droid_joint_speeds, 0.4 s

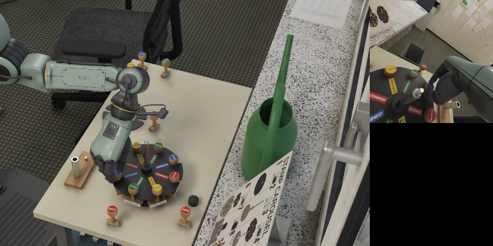R joints -17 14 84 -36 -107 100, 552 13 830, -1 0 -100, -4 -100 0, 10, tips 20 36 148, 21 75 150, 9 54 76, -14 51 67. Torso joints 724. Camera 1156 -827 2032, -31 64 -70, 88 47 4

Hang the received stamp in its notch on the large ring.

[-0.01, 0.03, -0.08, 0.01, 0.03, 0.04, 1.00, 0.000, 0.000, 0.000, 0.000, 0.000, 0.000, 0.000, 0.000, 0.000, 0.000, 0.000, 0.000, 0.000]
